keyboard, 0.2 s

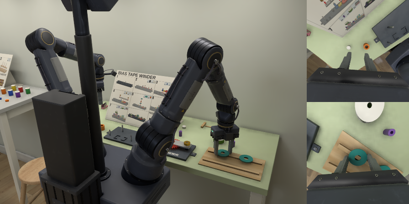R 293 638 1002, 0 100 0, 98 0 19, 55. L -299 512 1327, 0 100 0, 28 0 -96, 38. Base. Camera 663, -1 37 93, 100 2 0

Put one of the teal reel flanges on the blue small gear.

R> a4 r14 w2 x5
